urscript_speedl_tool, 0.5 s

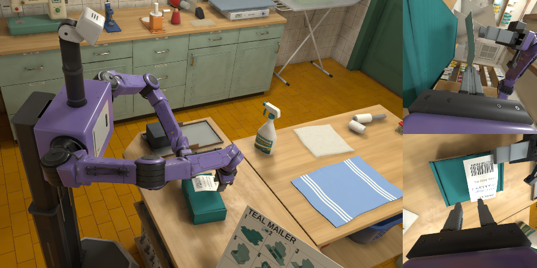R 176 1104 1089, -7 96 27, -26 -28 93, 36. L 68 1134 1153, 28 0 -96, 0 -100 0, 0. Base. Camera 2111, 6 62 79, 100 -9 0

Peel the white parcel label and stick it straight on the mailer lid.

speedl(in_tool([0.004, 0.063, 0.104, 0.43, 0.00, 0.01]), a=5) # right
rq_move(157) # right
speedl(in_tool([-0.002, -0.048, 0.001, 0.00, -0.02, 0.00]), a=5) # left
rq_move(255) # left
set_base([0.000, 0.000, 0.000])
